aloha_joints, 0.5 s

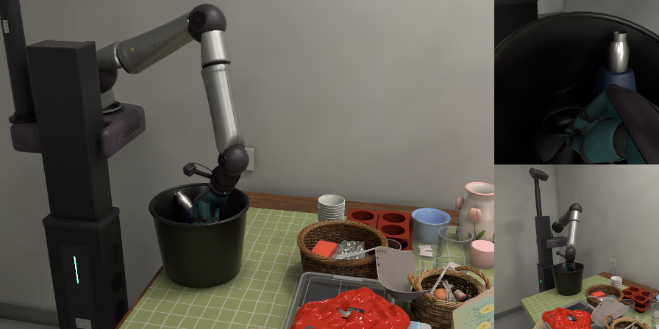R joints 90 67 -22 95 27 52 -161, -77 -325 127, -38 6 -92, 72 65 -25, 0, tips 15 43 124, 21 49 125, 6 46 125, -13 47 122, -27 49 109. Torso joints 849. Camera -1404 -808 865, 90 24 -36, 25 -97 -2
[1.570, 1.169, -0.387, 1.655, 0.477, 0.912, -2.816, 0.00, 0.015, 0.043, 0.124, 0.021, 0.049, 0.125, 0.006, 0.046, 0.125, -0.013, 0.047, 0.122, -0.027, 0.049, 0.109, 0.849]

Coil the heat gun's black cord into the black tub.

[1.571, 1.169, -0.387, 1.655, 0.478, 0.913, -2.816, 0.32, 0.015, 0.022, 0.124, 0.021, 0.071, 0.125, 0.004, 0.068, 0.125, -0.013, 0.069, 0.122, -0.029, 0.069, 0.110, 0.849]
